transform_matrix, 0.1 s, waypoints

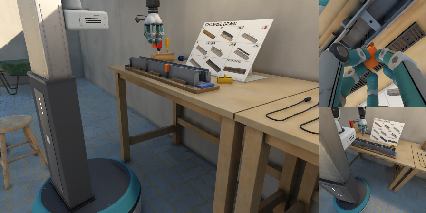R 488 -56 1044, 0 0 -100, 94 -34 0, 30, tips 0 -21 146, 16 -4 151, 14 20 146, -14 19 146, -15 -5 150. Base. Camera -384 -1039 1100, 64 69 -34, 73 -68 -1
matrix: 0.345 0.939 0.005 0.488 0.939 -0.345 0.003 -0.056 0.005 0.003 -1.000 1.044; gripper: 0.030; thumb: 0.000 -0.021 0.146; index: 0.016 -0.004 0.151; middle: 0.014 0.020 0.146; ring: -0.014 0.019 0.146; little: -0.015 -0.005 0.150
base: 0.000 0.000 0.000

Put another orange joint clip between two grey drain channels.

matrix: 0.240 0.971 -0.005 0.440 0.971 -0.240 0.002 -0.065 0.000 -0.006 -1.000 1.026; thumb: 0.000 -0.020 0.146; index: 0.008 -0.003 0.147; middle: 0.015 0.019 0.146; ring: -0.014 0.019 0.145; little: -0.007 -0.005 0.147
base: 0.000 -0.001 0.000
